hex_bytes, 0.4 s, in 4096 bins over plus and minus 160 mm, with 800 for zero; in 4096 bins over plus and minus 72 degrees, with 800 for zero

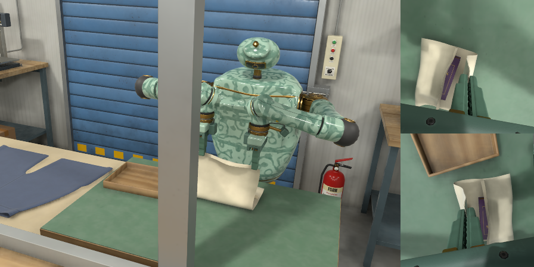R 30 569 1293, -1 100 -1, 36 1 93, 2. L 211 579 1215, -1 100 -1, -35 -1 -94, 2. Base. Camera 745, 1 36 93, 100 -4 0

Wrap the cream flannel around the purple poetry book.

80BC807D87F47FD800FF37EF3D27D2800800800FF5800800800
